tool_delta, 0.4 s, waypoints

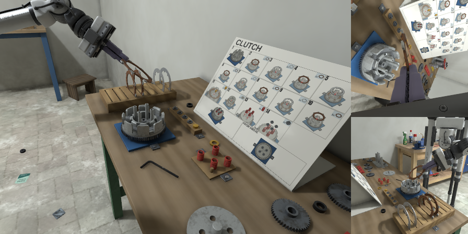R -150 185 647, 80 56 -21, 59 -79 15, 2. Base. Camera 392, 3 51 86, 100 -5 0

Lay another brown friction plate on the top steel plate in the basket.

R463449560466493526498
